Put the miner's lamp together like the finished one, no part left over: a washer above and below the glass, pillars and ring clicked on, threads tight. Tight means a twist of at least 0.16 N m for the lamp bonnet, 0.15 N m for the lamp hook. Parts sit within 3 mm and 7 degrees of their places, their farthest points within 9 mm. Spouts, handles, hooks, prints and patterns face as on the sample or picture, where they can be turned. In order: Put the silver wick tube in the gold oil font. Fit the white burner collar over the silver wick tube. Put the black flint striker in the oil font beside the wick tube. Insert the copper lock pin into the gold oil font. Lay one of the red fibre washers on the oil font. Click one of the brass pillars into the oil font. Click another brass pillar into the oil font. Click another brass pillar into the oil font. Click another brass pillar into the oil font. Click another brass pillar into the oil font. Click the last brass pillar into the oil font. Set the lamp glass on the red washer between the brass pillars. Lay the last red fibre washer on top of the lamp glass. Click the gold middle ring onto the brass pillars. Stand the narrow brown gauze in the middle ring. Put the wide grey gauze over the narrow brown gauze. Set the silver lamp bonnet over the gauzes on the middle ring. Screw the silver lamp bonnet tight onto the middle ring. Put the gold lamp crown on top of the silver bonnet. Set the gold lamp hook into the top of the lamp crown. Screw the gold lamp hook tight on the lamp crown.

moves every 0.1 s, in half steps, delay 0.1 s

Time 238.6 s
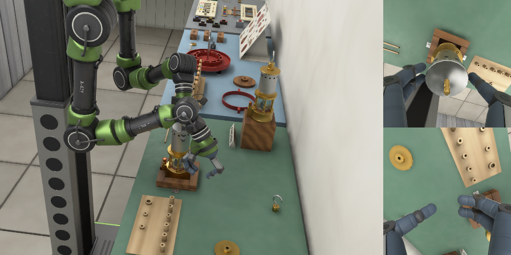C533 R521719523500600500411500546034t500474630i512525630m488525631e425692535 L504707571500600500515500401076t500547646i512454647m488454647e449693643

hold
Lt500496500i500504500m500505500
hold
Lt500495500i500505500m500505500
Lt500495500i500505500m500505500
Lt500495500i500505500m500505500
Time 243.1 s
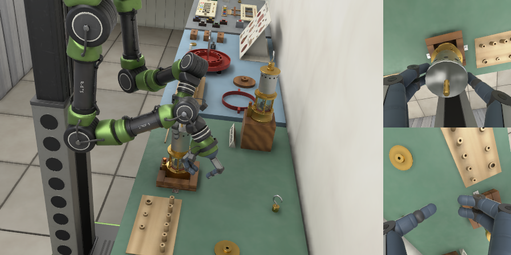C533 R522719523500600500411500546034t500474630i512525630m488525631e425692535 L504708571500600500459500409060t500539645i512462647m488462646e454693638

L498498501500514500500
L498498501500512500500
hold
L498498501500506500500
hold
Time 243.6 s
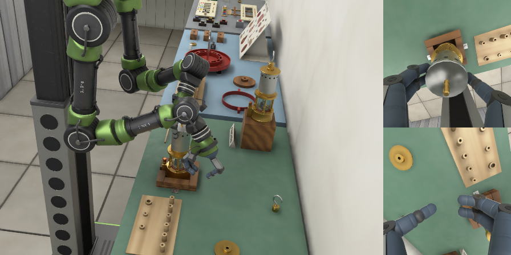C533 R522719523500600500411500546034t500474630i512525630m488525631e425692535 L504708571500600500452500412060t500539645i512462647m488462646e455693637

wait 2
L498496501t500488499i500509499m500509499
L498492501t500499500i500500501m500501500
Lt500501500i500499500m500499500
Lt500502500i500498500m500497500
Lt500503500i500497500m500497500
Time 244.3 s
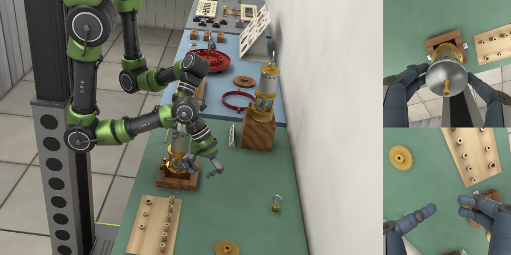C533 R522719523500600500411500546034t500474630i512525630m488525631e425692535 L504707571500600500451500413064t500541645i512460647m488460647e456692636

Lt500506500i500494500m500494500
hold
hold
Lt500501500
R502504495 L499490503
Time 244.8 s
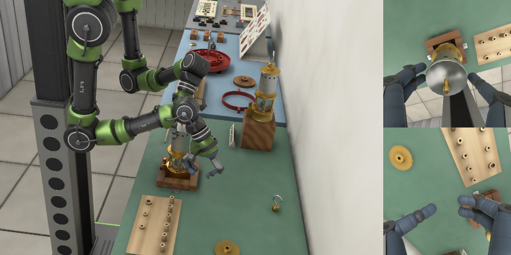C533 R522719523500600500411500546034t500474630i512525630m488525631e425692535 L504707571500600500451500413075t500547645i512454647m488454647e456692636

R509512481500502500500 L499474503
R521526461500506500500 L501450497497496499500
R534540441500508500500 L504428488493492499500
R543552422499510498500 L508420492493478499500
R551558410499512498500 L512424508496462500500
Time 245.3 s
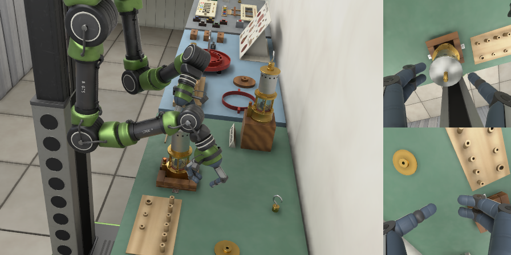C533 R526724515500600500412500548034t500474630i512525630m488525631e428693535 L504698570501600498454499411076t500547645i512454647m488454647e459692634

R553562402499514498500 L523454540501446502500
R555564402499514498500 L539496573505438502500
R555566402497514499500 L555530596505432502500
R555566402497512497500 L566548603503430503500
R550568412497512497500 L570552601503428501500
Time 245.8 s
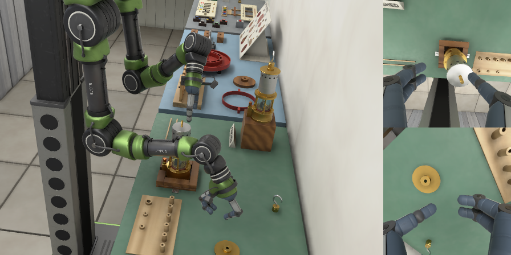C533 R539740492500600500418500558034t500474630i512525630m488525631e444693532 L514695584500600499499499400076t500547645i512454647m488454647e457692638

R540574429499512498500 L570554597502430499500
R526572453499510498500 L564550588501436497500
R512560476 L555542577501444497500
R503540492497504499500 L542532560501456497500
R500520500 L529522544501470497500
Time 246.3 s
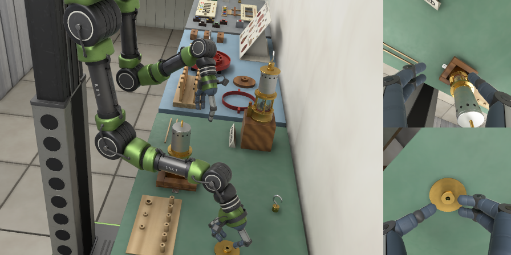C533 R545754482501600500422501563034t500474630i512525630m488525631e452692528 L528705602500600499544500410076t500547645i512454647m488454647e450693643

R499506503 L518516527502482499500
L508508514
L502502506500496500500
hold
hold
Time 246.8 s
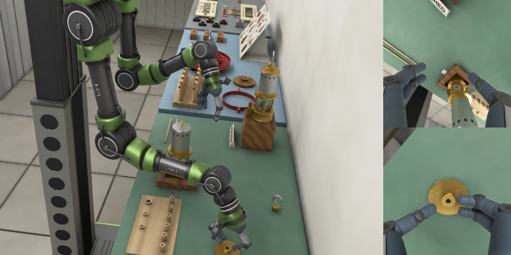C533 R545755482501600499422501563034t500474630i512525630m488525631e452692528 L530707605500600500551500414076t500547645i512454647m488454647e450693643

hold
R497502503
R496506506
R496510506
R497510503499500498500
R498512501
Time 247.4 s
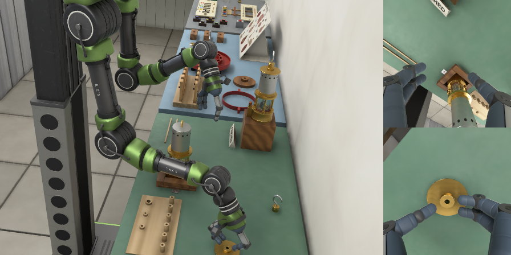C533 R545756482501600499422502563034t500474630i512525630m488525631e451692528 L530707605500600500551500414076t500547645i512454647m488454647e450693643

R498512501
R498512501
R498510501
R498510501
R498510501
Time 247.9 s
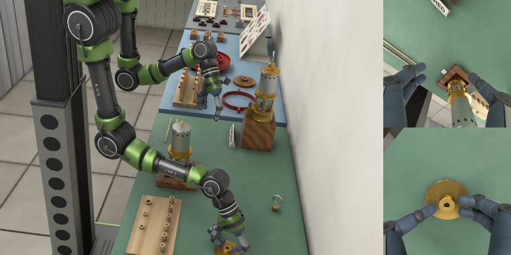C533 R545759482502600499422502563034t500474630i512525630m488525631e451692528 L530707605500600500551500414076t500547645i512454647m488454647e450693643

R498510501
R498510501
R498508501
R498498501
Rt500499500
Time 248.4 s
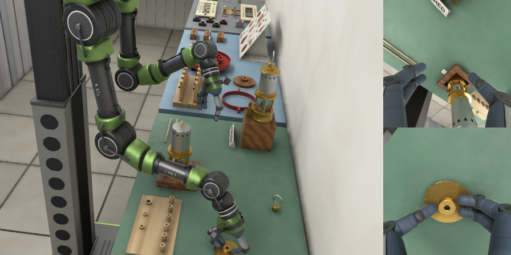C533 R545761482502600499422503563033t500474630i512525630m488525631e452692528 L530707605500600500551500414076t500547645i512454647m488454647e450693643

Rm500501500
hold
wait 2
Rt500501500m500499500
R497498503t500505500i500495500m500495500
R497500503
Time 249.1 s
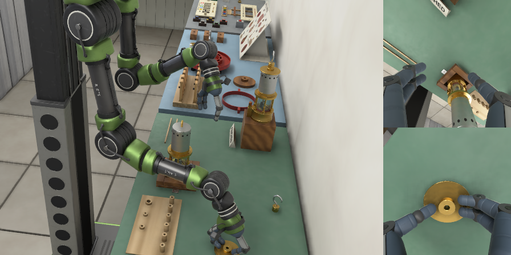C533 R545761482502600499422502563032t500475629i512524630m488524631e452692528 L530707605500600500551500414076t500547645i512454647m488454647e450693643

Rt500505500i500495500m500495500
Rt500501500i500495500m500495500
Rt500499500i500495500m500495500
Ri500495500m500495500
Ri500501500m500495500
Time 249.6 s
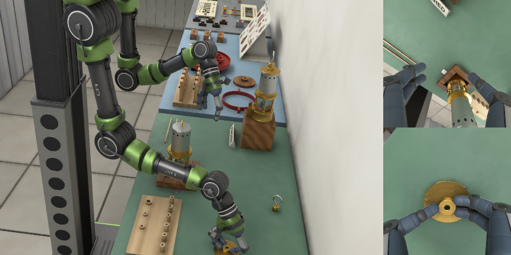C533 R545761483502600499422502563022t500478629i512517630m488517631e451692528 L530707605500600500551500414076t500547645i512454647m488454647e450693643

Rm500495500
R498500501i500499500m500499500
R498502501t500504498i500496499m500498498
Rt500508497i500494498m500496497
R498500501t500509496i500494498m500494497
Ri500494497m500494497
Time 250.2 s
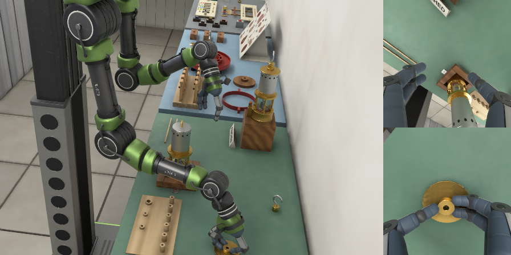C533 R545761483502600499422502563020t500479629i512516630m488515631e451692528 L530707605500600500551500414076t500547645i512454647m488454647e450693643

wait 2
R498480501
R498458501500498500500
R498424505500496500500
R495398513500492500500
R483388537500490500500
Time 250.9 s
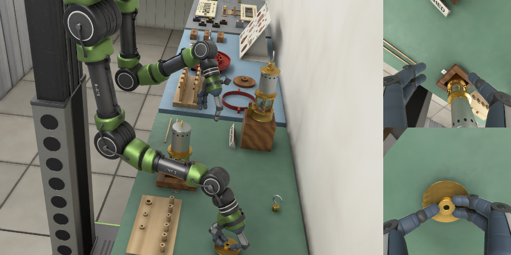C533 R545753483501600499422502562019t500479628i512516630m488515631e450692529 L530707605500600500551500414076t500547645i512454647m488454647e450693643

R474390563500488500500
R463402589500490500500
R458414604500490500500
R457422611500490500500
R456424613502490499500
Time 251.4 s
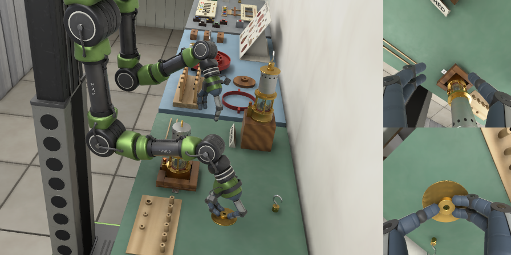C533 R539733496502600498417503556019t500479628i512516630m488515631e442693533 L530707605500600500551500414076t500547645i512454647m488454647e450693643

R456426613503490501500
R456426613503490501500
R456426613501490502500
R456426613500490500500
R454426614500490500500
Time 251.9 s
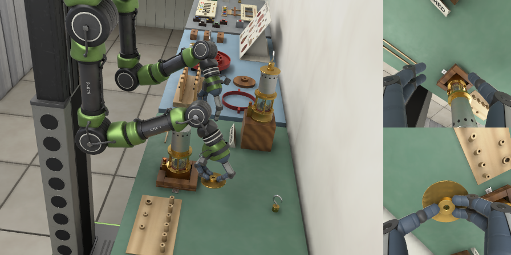C533 R529716523502600499413503549019t500479628i512516630m488515631e432693534 L530707605500600500551500414076t500547645i512454647m488454647e450693643

R454428614502490499500t500506498i500493497m500493497
R456428613503488501500
R456428613501488502500
R456426613501490502500
R457426615501490502500
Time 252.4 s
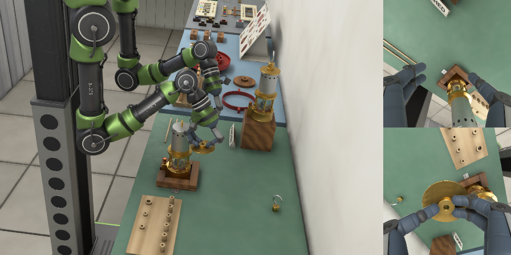C533 R520700547502600499409503542019t500479629i512516631m488514631e435693534 L530707605500600500551500414076t500547645i512454647m488454647e450693643

R457426615503490501500
R457426617502488499500
R468426621501486493500
R479438621502484488500
R474490593502486495500
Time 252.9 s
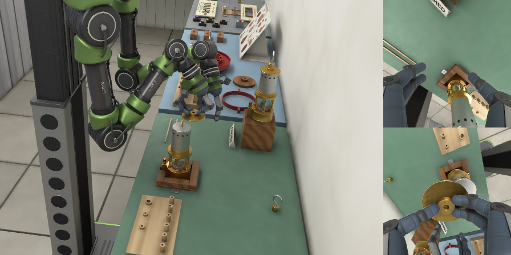C533 R512686569504600499406504535019t500479629i512516631m488514631e445693540 L530707605500600500551500414076t500547645i512454647m488454647e450693643

R465546556500492506500i500493495m500494496
R468570522500496511500
R481560506
R491534499
R497516499
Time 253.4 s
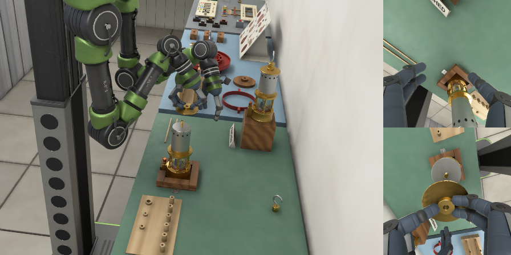C533 R507692582503600499404503529019t500479629i512516630m488514631e443693540 L530707605500600500551500414076t500547645i512454647m488454647e450693643

hold
hold
hold
R492498480501500502500
R485498463
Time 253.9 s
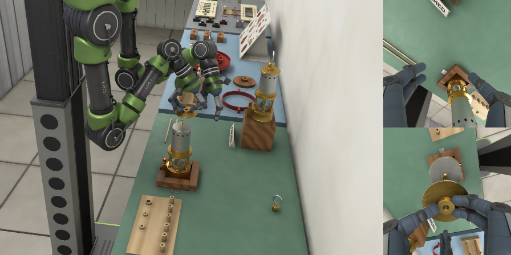C533 R507694582502600500404502529019t500479629i512516630m488514631e441693539 L530707605500600500551500414076t500547645i512454647m488454647e450693643

R483500453503500503500
R484502455
R486504465
R489504474501500502500
R492502486
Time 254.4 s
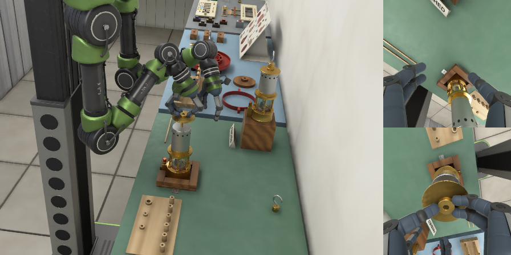C533 R504695573501600501404500529019t500479629i512516630m488514631e435693533 L530707605500600500551500414076t500547645i512454647m488454647e450693643

R495502493
hold
hold
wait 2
R498502501
R500508500
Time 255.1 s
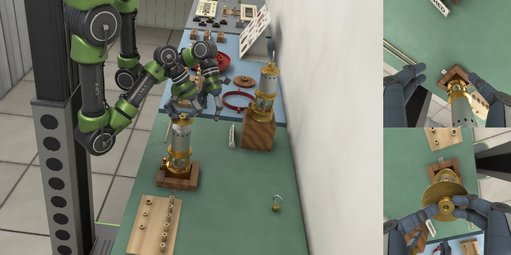C533 R504696572500600502404499529019t500479629i512516630m488514631e435693532 L530707605500600500551500414076t500547645i512454647m488454647e450693643

R498510501
R497512499
R497510499
R497512499
R498510501
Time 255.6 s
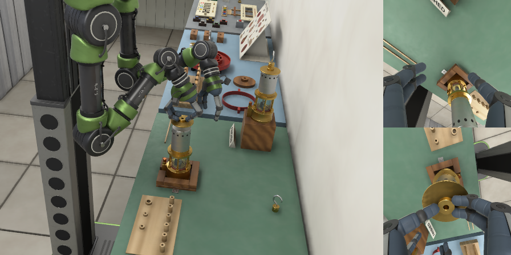C533 R504698572500600502404499529019t500479629i512516630m488514631e433693531 L530707605500600500551500414076t500547645i512454647m488454647e450693643

R498512501
R498512501
R497512499
R497510499
R498510501
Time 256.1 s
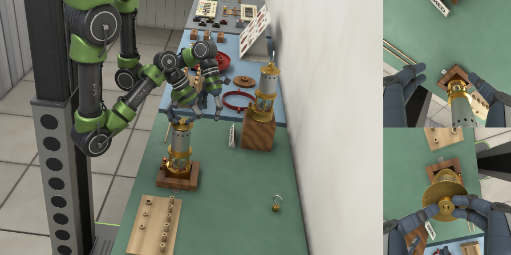C533 R504701572500600502404499529019t500479629i512516630m488514631e431693530 L530707605500600500551500414076t500547645i512454647m488454647e450693643

R498508501
R498508501
hold
hold
hold
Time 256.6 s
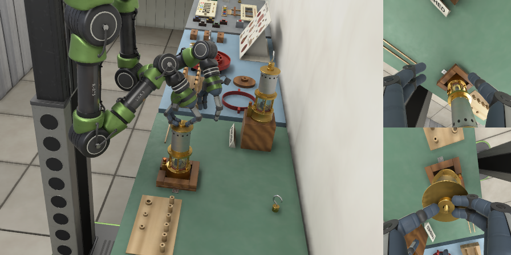C533 R504703572500600502404499529019t500479629i512516630m488514631e431693529 L530707605500600500551500414076t500547645i512454647m488454647e450693643

R497496499t500505498i500494497m500495497
R497494499t500502499i500498499m500498499
Rt500499500i500501500m500501500
R498492501t500498500i500502500m500502500
R496482502t500497500i500504500m500504500
R496468502501500502500t500496500i500505500m500505500
